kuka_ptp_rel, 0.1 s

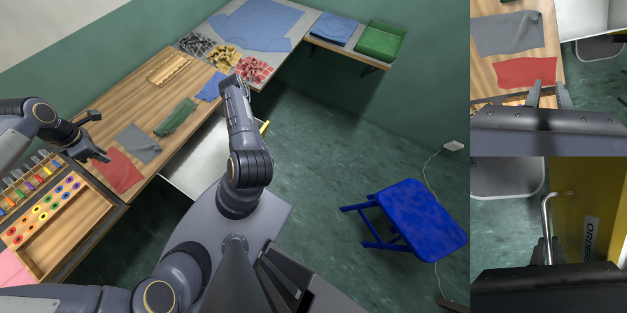R joints 45 79 -41 144 -38 -76 -117, 114 -315 711, 27 -1 -96, 96 2 27, 12. L joints -4 47 38 79 -44 79 -54, 502 24 1032, 0 0 -100, -97 26 0, 26. Torso joints 544. Base. Head -55 66. Camera 7 -50 1534, 23 -33 -91, -82 -57 0

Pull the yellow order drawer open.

R: GRIP(0.0)
